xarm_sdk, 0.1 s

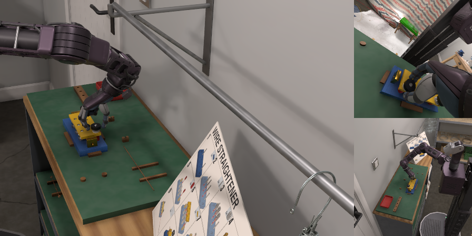R 409 -228 86, 0 1 -100, -95 32 0, 32, tips 12 17 105, 20 62 105, 5 61 105, -8 34 56, -18 33 50. Base. Camera -47 -1505 841, 44 76 -47, 87 -48 3
arm.set_servo_cartesian([409.3, -227.8, 86.2, 179.8, 0.8, -108.5])
arm.set_gripper_position(340)
arm.move_thumb(12.3, 16.7, 104.6)
arm.move_index(19.8, 61.6, 105.1)
arm.move_middle(5.2, 61.3, 104.8)
arm.move_ring(-8.3, 33.6, 55.8)
arm.move_little(-18.0, 32.8, 50.0)
base.move(0.0, 0.0, 0.0)

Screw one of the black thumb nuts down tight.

arm.set_servo_cartesian([409.5, -229.9, 87.5, 180.0, -0.1, -78.0])
arm.set_gripper_position(341)
arm.move_thumb(12.5, 16.5, 104.6)
arm.move_index(19.7, 61.6, 105.1)
arm.move_middle(5.2, 61.4, 104.8)
arm.move_ring(-8.4, 34.2, 54.9)
arm.move_little(-17.8, 32.9, 50.1)
base.move(0.1, -0.1, 0.0)
